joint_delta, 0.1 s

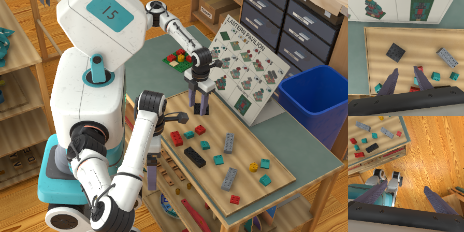R joints 133 67 -83 131 -45 111 -106, 239 -260 1063, 0 0 -100, 0 -100 0, 128. L joints 94 54 -97 114 90 -86 99, 417 234 833, 0 1 -100, 63 -77 0, 54. Torso joints 280. Base. Camera 251 -1136 2146, 4 71 -70, 100 -2 3

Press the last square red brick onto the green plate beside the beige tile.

R500500500500500499500500 L481423506467495509534500 B500500500
